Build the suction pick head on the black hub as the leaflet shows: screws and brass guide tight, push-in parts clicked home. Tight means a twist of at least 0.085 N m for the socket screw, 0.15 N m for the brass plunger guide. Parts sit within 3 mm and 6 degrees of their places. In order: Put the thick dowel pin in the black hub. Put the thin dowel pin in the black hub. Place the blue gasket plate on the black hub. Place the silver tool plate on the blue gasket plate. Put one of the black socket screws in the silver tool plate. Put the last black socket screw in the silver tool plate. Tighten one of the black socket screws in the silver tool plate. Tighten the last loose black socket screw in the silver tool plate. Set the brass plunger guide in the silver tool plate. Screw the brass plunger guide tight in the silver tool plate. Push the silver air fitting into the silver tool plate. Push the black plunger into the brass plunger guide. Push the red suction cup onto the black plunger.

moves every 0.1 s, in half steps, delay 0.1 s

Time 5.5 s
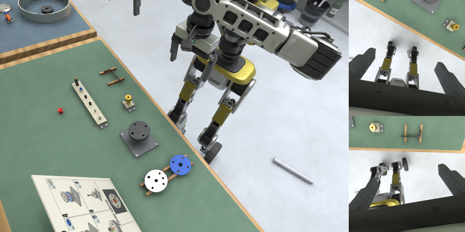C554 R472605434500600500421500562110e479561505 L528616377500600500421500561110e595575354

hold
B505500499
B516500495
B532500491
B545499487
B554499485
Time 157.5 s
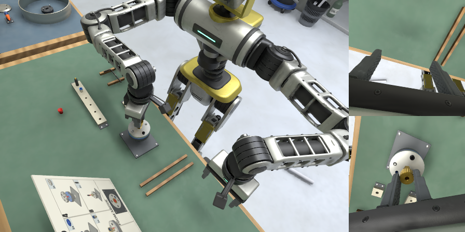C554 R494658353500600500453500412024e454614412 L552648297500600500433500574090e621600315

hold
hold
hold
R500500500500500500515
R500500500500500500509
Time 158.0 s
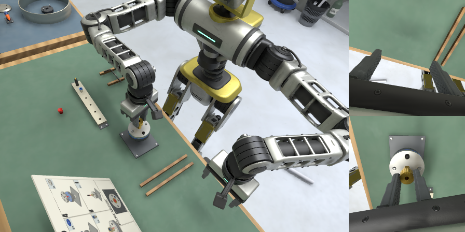C554 R494658353500600500437500422032e454614412 L552648297500600500433500574090e621600315

hold
hold
R500500500500476500500
R500500500500434500500
R500500500500404500500
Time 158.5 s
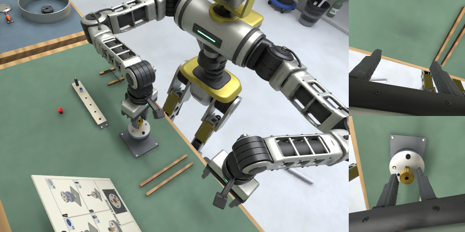C554 R494658353500600500456500410033e454614412 L552648297500600500433500574090e621600315

R500500500500396500500
R500500500500394500500
R500500500500394500500
R498500501500394500500
R498500501500394500500
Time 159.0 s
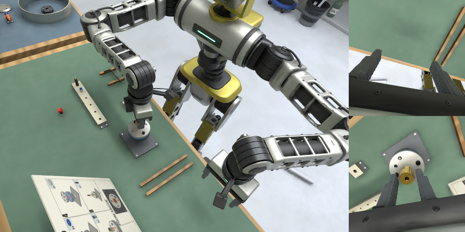C554 R493658354500600500550500413033e453613413 L552648297500600500433500574090e621600315

R500500500500394500500
R500500500500394500500
R500500500500394500500
R500500500500394500500
R500498500500394500500
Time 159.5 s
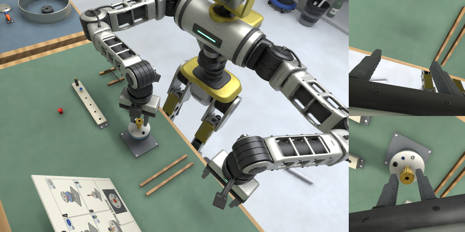C554 R493658354500600500600500494033e453611413 L552648297500600500433500574090e621600315

R500498500500392500500
R500500500500392500500
R500502500500394500500
R500500500500396500500
R500500500500394500500
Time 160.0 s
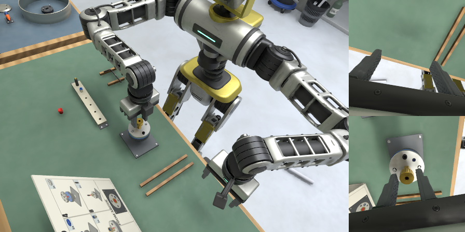C554 R493658354500600500560500580033e453610413 L552648297500600500433500574090e621600315

R500500500500394500500
R499500498500394500500
R499500498500394500500
R500500500500394500500
R500500500500394500500
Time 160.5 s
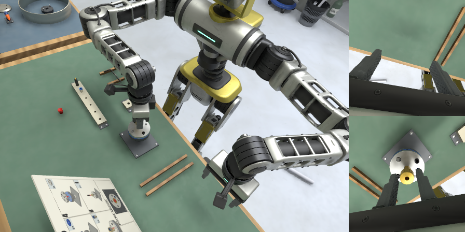C554 R493658353500600500466500594033e453610413 L552648297500600500433500574090e621600315

R500500500500394500500
R500500500500394500500
R500500500500394500500
R500500500500416500500
R500500500500458500500
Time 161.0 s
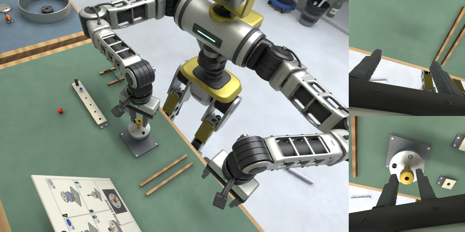C554 R493658353500600500404500529033e453609413 L552648297500600500433500574090e621600315

hold
hold
R500500500500502500467
hold
hold
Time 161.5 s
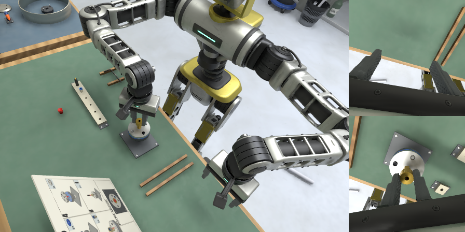C554 R493658353501600500403501525023e453609413 L552648297500600500433500574090e621600315

hold
R500500500501508502500
R500500500500544500500
R500500500500582500500
R500500500500602500500
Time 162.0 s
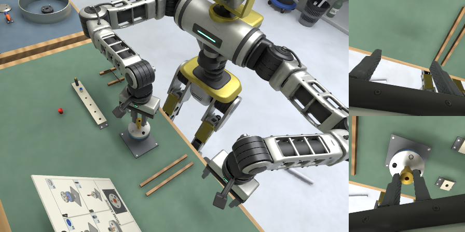C554 R493658353500600500415500553023e453609413 L552648297500600500433500574090e621600315

R500500500500606500500
R500500500500606500500
R500500500500606500500
R500500500500606500500
R500500500500608500500
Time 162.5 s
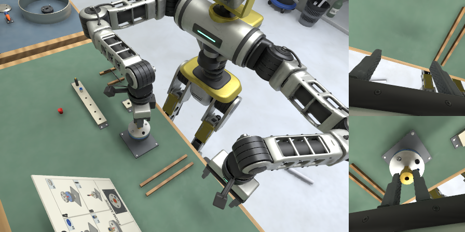C554 R493658353500600500498500600023e453610413 L552648297500600500433500574090e621600315

R500500500500608500500
R500500500500606500500
R500500500500606500500
R500500500500606500500
R500500500500606500500
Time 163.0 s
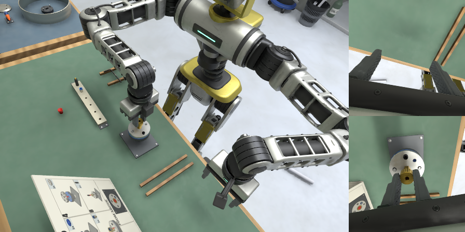C554 R493658354500600500583500556023e453610413 L552648297500600500433500574090e621600315

R500500500500606500500
R500500500499606498500
R500500500499606498500e502512499
R500500500500606500500
R500500500500608500500
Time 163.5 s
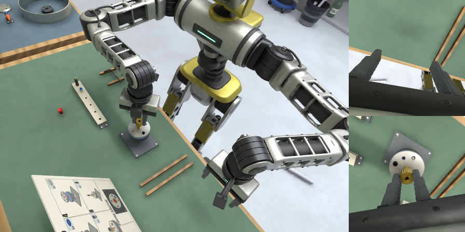C554 R493658354500600500588500453023e453612413 L552648297500600500433500574090e621600315

R500500500500608500500
R500500500500606500500
R500500500500606500500
R500500500500606500500
R500500500500606500500
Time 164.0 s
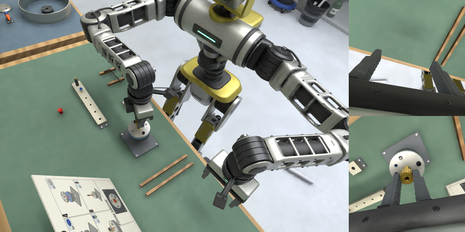C554 R494658354500600500519500402023e453614412 L552648297500600500433500574090e621600315

R500500500500606500500
R500500500500606500500
R500500500500600500500
R500500500500564500500
hold
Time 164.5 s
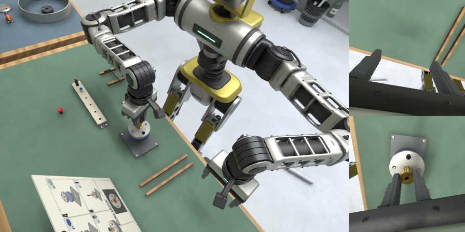C554 R494658353500600500438500422023e454615412 L552648297500600500433500574090e621600315

hold
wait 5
R501500502500500500515
R501500502500500500510
hold
hold
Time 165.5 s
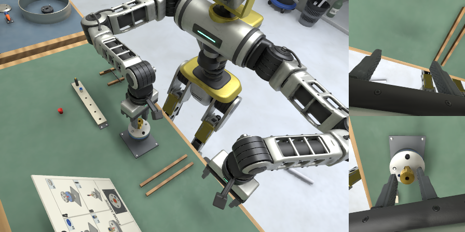C554 R494658354500600500437500422033e454615412 L552648297500600500433500574090e621600315

R498500501500476500500
R500500500500434500500
R500498500500406500500
R499500498500396500500
R499500498500394500500
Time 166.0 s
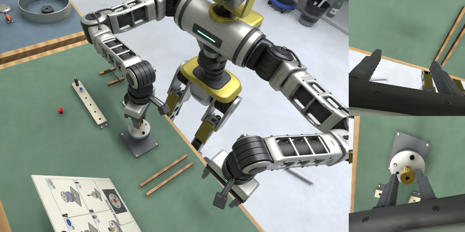C554 R494658354500600500483500402033e453614412 L552648297500600500433500574090e621600315

R500500500500394500500
R500500500500394500500
R500500500500394500500
R500500500500394500500
R500500500500394500500
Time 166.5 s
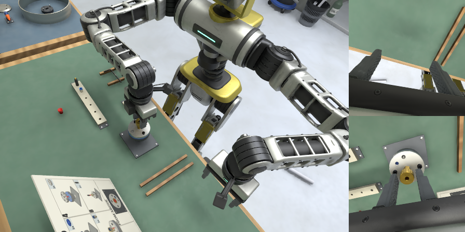C554 R494658354500600500573500431033e453612412 L552648297500600500433500574090e621600315

R500500500500394500500
R500500500500394500500
R500500500500394500500
R500500500500394500500
R500500500500394500500
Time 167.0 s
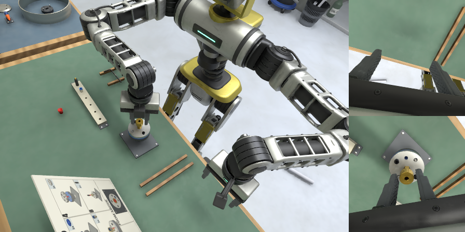C554 R494658354500600500597500523033e453611413 L552648297500600500433500574090e621600315

R500500500500392500500
R500500500500392500500
R500500500500394500500
R498500501500396500500
R498500501500394500500
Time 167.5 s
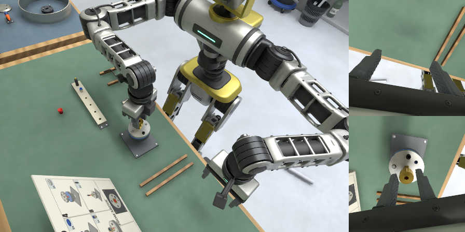C554 R494658354500600500534500594033e453610413 L552648297500600500433500574090e621600315

R500500500500394500500
R502500499500394500500
R500500500500394500500
R500500500500394500500
R500500500500394500500
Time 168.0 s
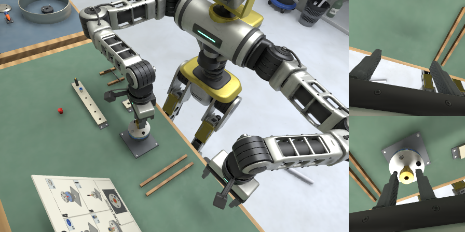C554 R494658354500600500440500580033e453610413 L552648297500600500433500574090e621600315

R500500500501394502500
R500500500501418502500
R500498500500460500500
hold
R500500500500498500500
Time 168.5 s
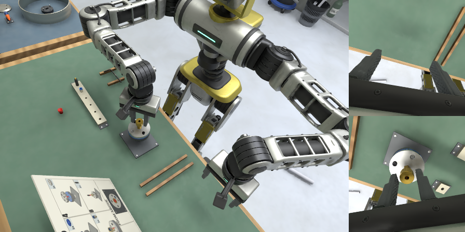C554 R494658354500600500403500525033e453609413 L552648297500600500433500574090e621600315

R500500500500500500500
hold
R500500500500500500467
hold
hold
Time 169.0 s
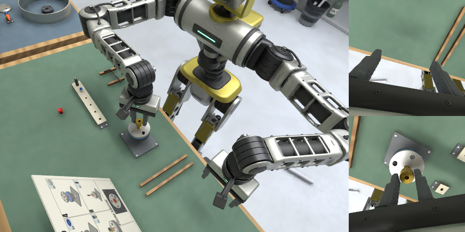C554 R493658354500600500403500525024e453609413 L552648297500600500433500574090e621600315

hold
R500502500500524500500
R500502500500566500500
R500502500500596500500
R500502500500604500500
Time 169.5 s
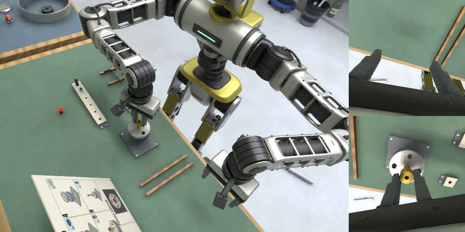C554 R494658354500600500422500562024e453609413 L552648297500600500433500574090e621600315

R500502500500606500500
R500502500500606500500
R500502500500606500500
R500502500500606500500
R498502501500606500500
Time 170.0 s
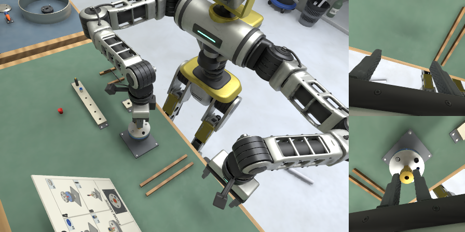C554 R494658353500600500508500600024e453610413 L552648297500600500433500574090e621600315

R498502501500606500500
R498502501500606500500
R498500501500606500500
R500500503500606500500
R500500503500604500500
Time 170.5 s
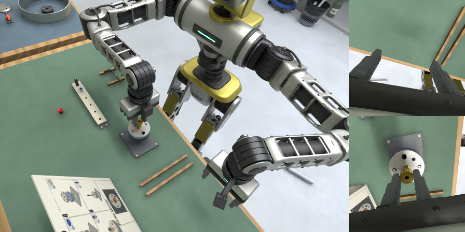C554 R494658353500600500588500548024e453611413 L552648297500600500433500574090e621600315

R500500503500604500500
R500500503500606500500
R500500503500606500500
R500500503500606500500
R501500502500594500500
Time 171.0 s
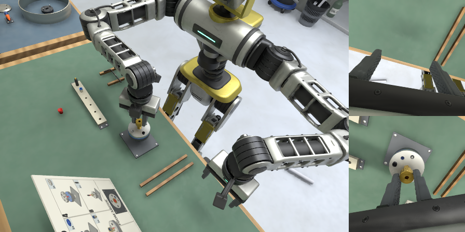C554 R493658353500600500589500454024e453612413 L552648297500600500433500574090e621600315

R501500502500576500500
R501500502500562500500e502510499
R501500502500554500500
R501500502500552500500
R501500502500554500500
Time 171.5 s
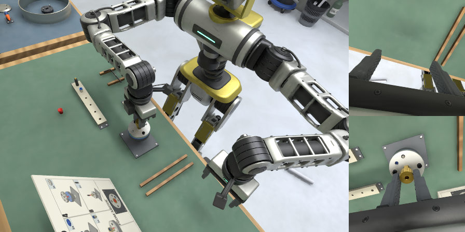C554 R493658354500600500548500412024e453613413 L552648297500600500433500574090e621600315

R500500500500554500500
R500500500500554500500
R500500500500552500500
R500500500500552500500
R500500500499554498500
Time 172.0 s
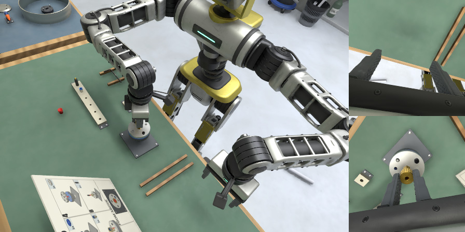C554 R494658354500600500501500400023e453614412 L552648297500600500433500574090e621600315

R500500500499554498500
R498500501500556500500
R498500501500556500500
R501500502500554500500
R501500502500554500500
